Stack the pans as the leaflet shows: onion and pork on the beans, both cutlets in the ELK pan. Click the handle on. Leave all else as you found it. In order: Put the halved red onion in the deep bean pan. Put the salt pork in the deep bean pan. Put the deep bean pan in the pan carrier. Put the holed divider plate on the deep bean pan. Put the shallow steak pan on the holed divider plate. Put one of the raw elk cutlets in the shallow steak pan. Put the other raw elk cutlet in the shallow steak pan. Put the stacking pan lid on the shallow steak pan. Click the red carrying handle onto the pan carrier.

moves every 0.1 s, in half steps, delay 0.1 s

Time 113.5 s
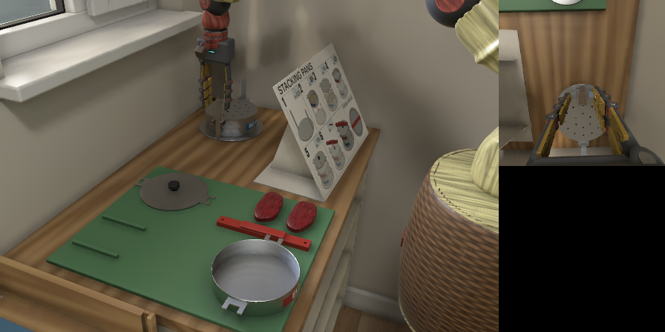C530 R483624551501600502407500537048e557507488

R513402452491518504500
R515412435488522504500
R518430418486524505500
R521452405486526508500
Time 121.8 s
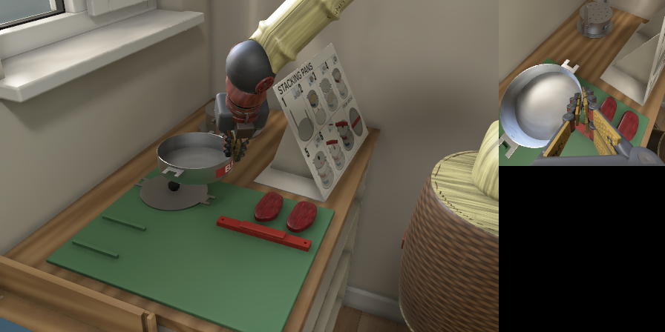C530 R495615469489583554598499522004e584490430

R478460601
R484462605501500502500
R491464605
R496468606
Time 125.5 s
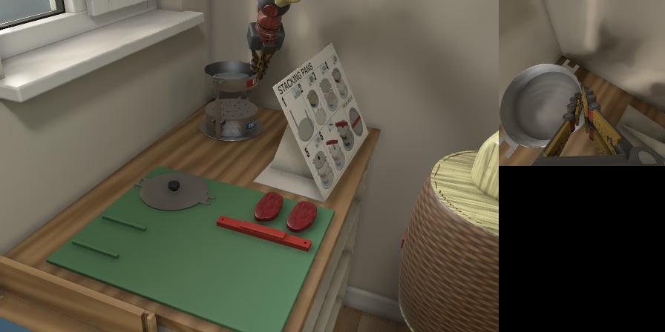C530 R512614578489583554598499522004e582498477

R502538499
R500530497
R502528496
R502530496
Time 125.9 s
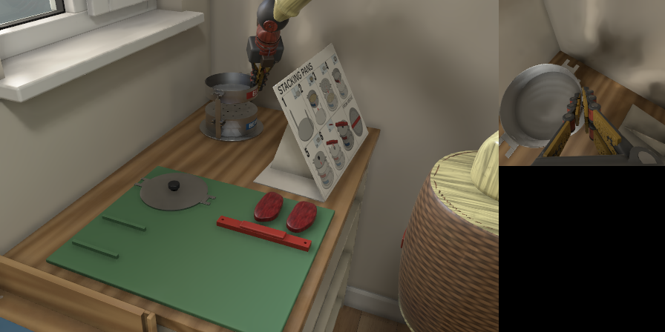C530 R512624578490584554598498522004e579503480

R500536497
R500538497
R500530497
R500518497
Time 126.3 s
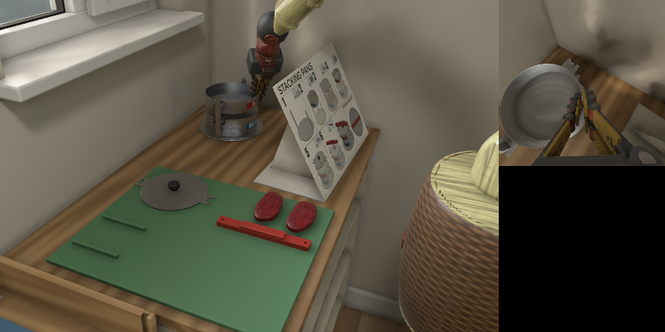C530 R512633578490584554598498522004e578509482

R500504497
R500500497
hold
hold
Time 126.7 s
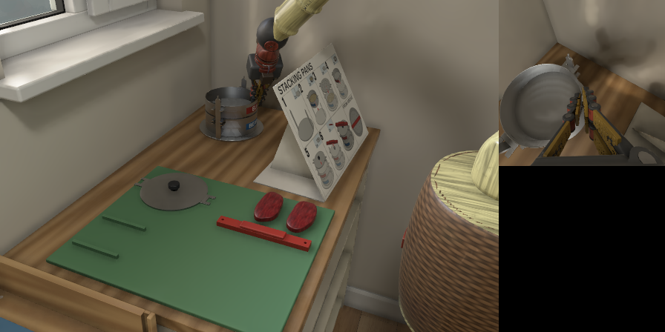C530 R512634578489584554598498522004e577509482

R500500497500500500516
hold
R500498497
hold
hold
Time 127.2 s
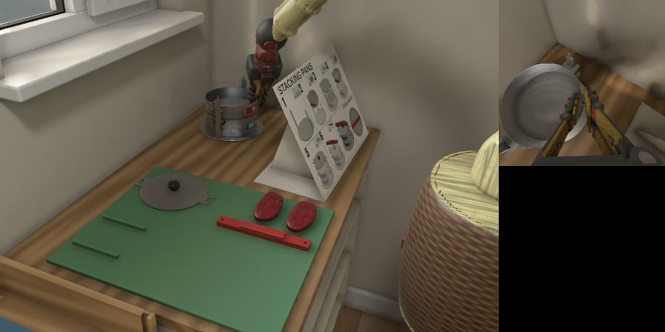C530 R512634578490584554598498522020e577509482

R503496498
hold
hold
R500474497
R501448494500500500540
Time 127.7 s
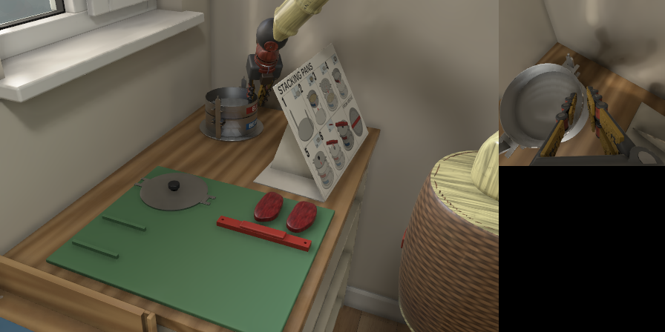C530 R512634578490584554598498522022e577509482

R497420485500504500540e506466481
R492408471498508501540e506464471
R480408451498512501540
R471420432499514498540
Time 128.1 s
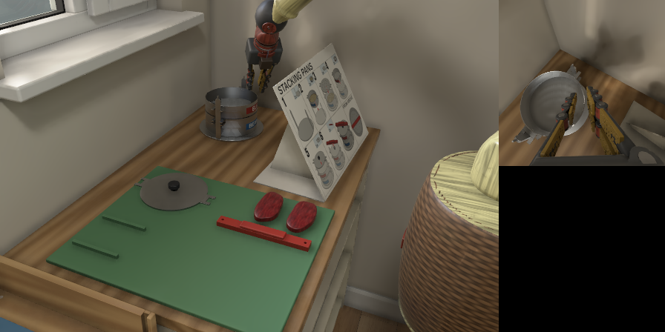C530 R511620575490584554598499519022e580501477

R463446416499514498538
R457468405497512500500
R458486400497512500500
R460498398498514501500
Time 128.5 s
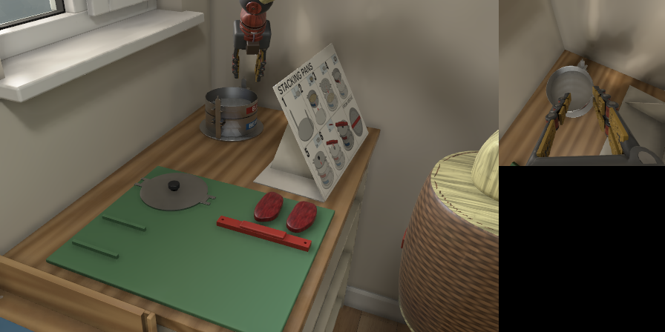C530 R502607556496584554600499509056e578494464

R463508396498514501500
R468514395498514501500
R476518394498514501500
R486520394497514500500
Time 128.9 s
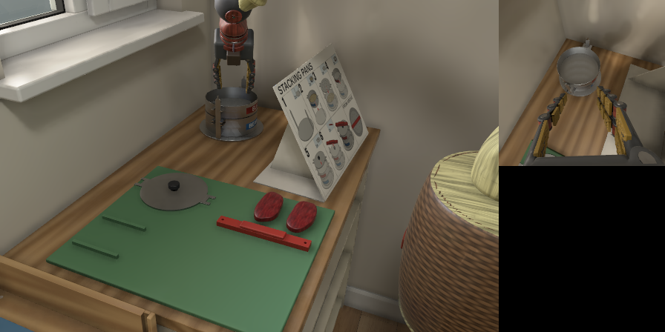C530 R495609536501584554600499499065e574495457

R499524395497512500500
R509530395497512500500
R518532397498514501500
R526532398498514501500
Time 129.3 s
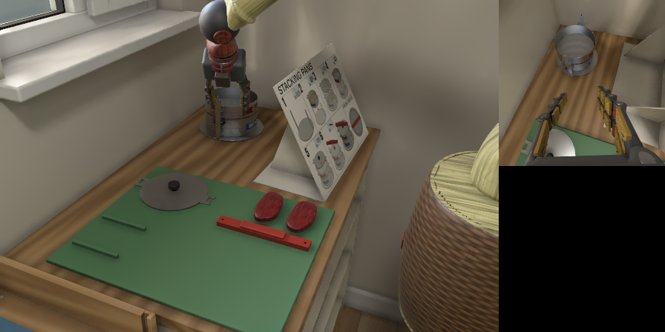C530 R493614513506584553599499490065e572495448

R537536403497514500500
R545538407497514500500
R550540411497514500500
R552540411497514500500
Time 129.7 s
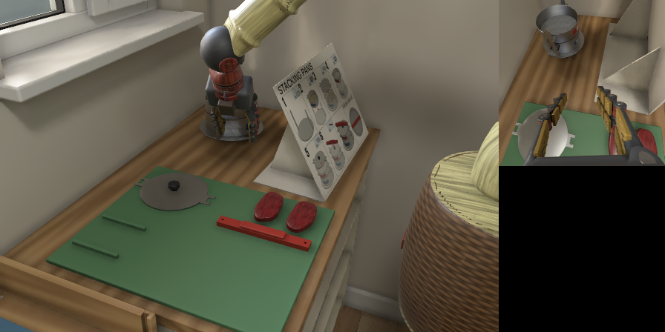C530 R500622492511584553598500480065e572496440

R554538413496514501500
R554540413496514501500
R553542416498512501500
R548544422497512500500
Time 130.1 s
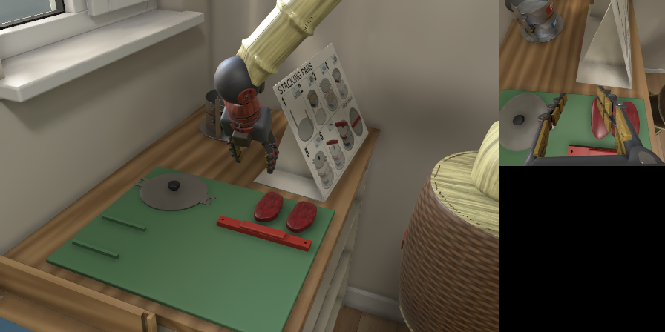C530 R511631473516585550595500470065e574496433

R535538446497510500500
R520532473497508500500
R510520490
R505506497
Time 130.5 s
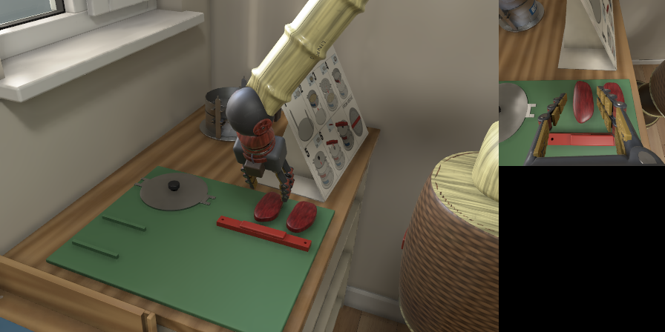C530 R518639461519585549593501463065e573499428

hold
R503496500500500500500
hold
hold
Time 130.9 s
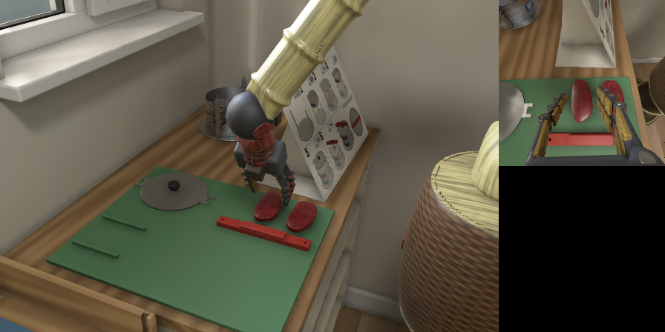C530 R518640460519585548593500463065e572500428

hold
hold
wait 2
R505498504
hold
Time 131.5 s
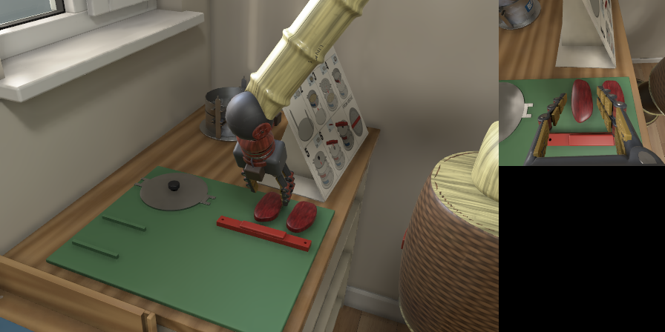C530 R518640461520585549593500463065e572500428

hold
hold
R504516502500498500500
R503534505500496500482
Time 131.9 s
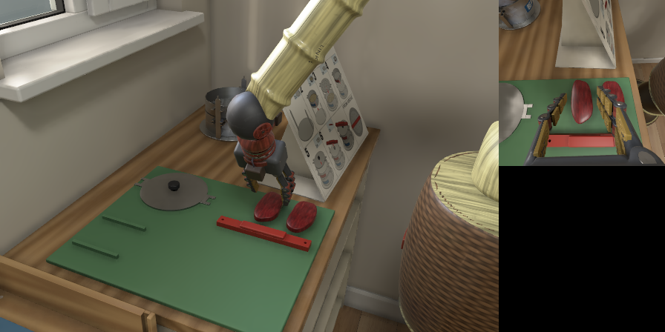C530 R519642461519585549593500463065e572500428

R503536505
R502524503
R503510500
hold
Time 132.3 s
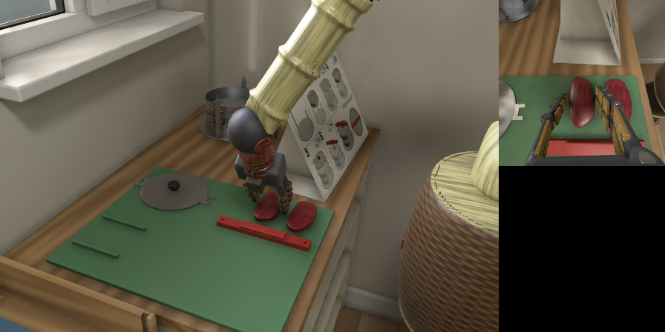C530 R519648462519585549593500464055e569504428

hold
hold
hold
R503498500500500500494
hold
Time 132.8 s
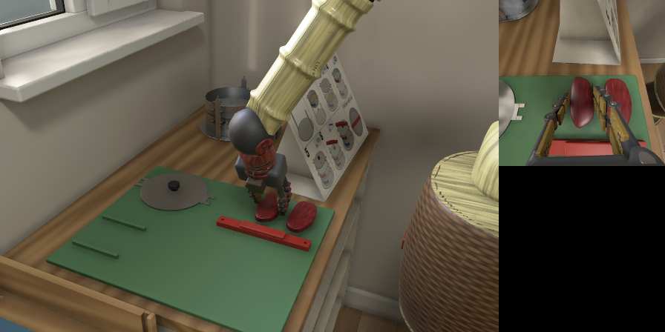C530 R519648462519585549593500464051e569504428

Re511514502
Re511514502
hold
hold
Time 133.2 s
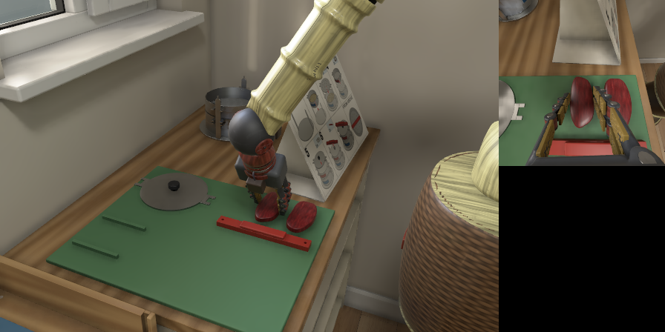C530 R519648462519585549593500464050e570505428

hold
R497480510
R489460523
R474446543500498500500
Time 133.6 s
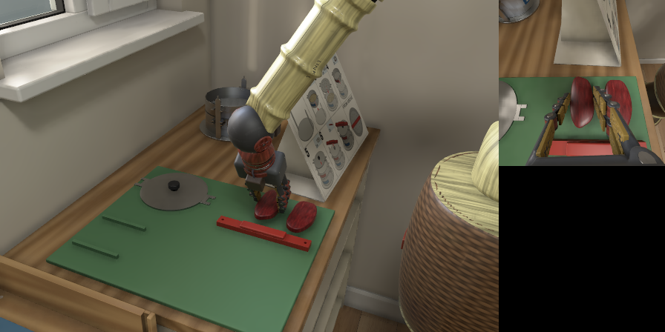C530 R517644464519585549593500464050e571503429

R462442564500496500500
R453444575
R451444579501498502500
R449444577503496500500
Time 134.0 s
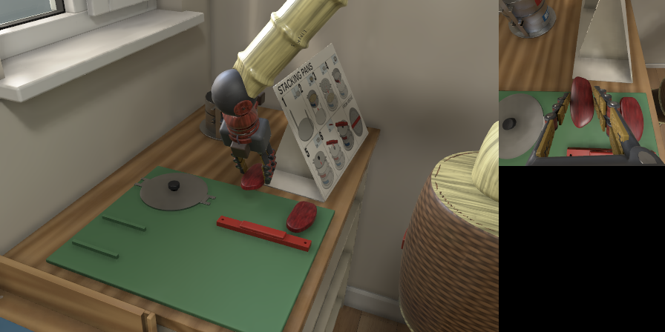C530 R507633479518586548594499466050e570500436

R449442577
R453444580503496500500
R455446581
R458448583501496502500
